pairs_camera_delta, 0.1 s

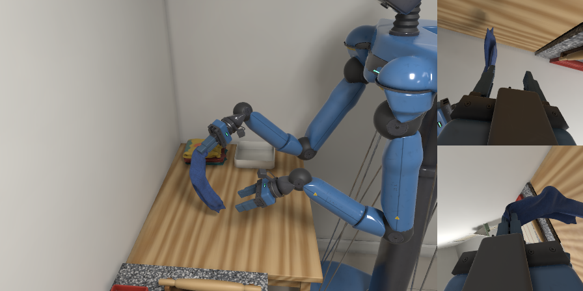R -60 20 1246, -69 67 -29, 32 64 70, 8. L 79 194 1207, -83 38 42, -16 55 -82, 62. Base. Camera 937, -5 -88 -48

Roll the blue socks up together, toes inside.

R: position x=+3 y=+25 z=+17 rotation rx=+1.7 ry=+1.0 rz=-2.0 grip=-1 | L: position x=+4 y=+28 z=+2 rotation rx=+0.0 ry=-0.1 rz=+0.0 | base forward=+0 left=+0 turn_left=+0.0
